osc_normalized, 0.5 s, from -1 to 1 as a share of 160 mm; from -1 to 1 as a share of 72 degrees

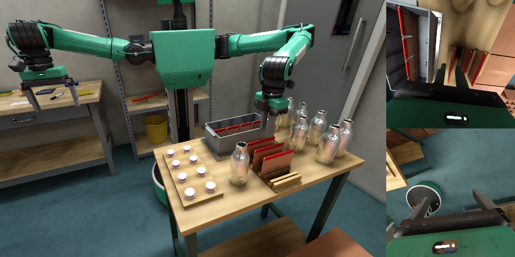R 441 -536 257, 0 0 -100, 0 -100 0, 110. L 647 157 142, 0 0 -100, 100 8 0, 24. Base. Camera 1134 -253 466, -85 23 -48, 29 96 -4

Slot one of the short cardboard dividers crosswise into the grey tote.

[0.000, 0.000, 0.000, 0.000, 0.000, 0.000, -1.00, 0.028, -0.002, -0.047, 0.000, 0.000, 0.000, 0.56, 0.000, 0.000, 0.000]
